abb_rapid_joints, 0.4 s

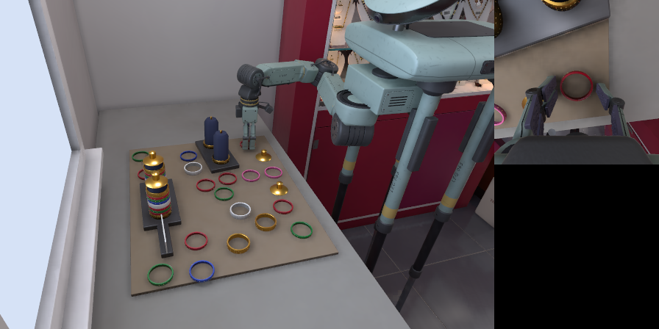R joints 104 97 -75 129 -75 97 -144, 504 -223 33, 0 0 -100, -15 -99 0, 69. Torso joints 615. Base. Camera 811 860 691, -23 -79 -56, -97 25 4
MoveAbsJ [104.2,96.5,-74.8,129.4,-75.2,97.4,-144.4], vmax, fine, tool0;
g_MoveTo 69.1;
Set_torso [615.0];
Set_base [0.0,0.0,0.0];

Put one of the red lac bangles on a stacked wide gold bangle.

MoveAbsJ [104.3,96.1,-75.7,129.7,-76.1,97.0,-144.4], vmax, fine, tool0;
g_MoveTo 48.1;
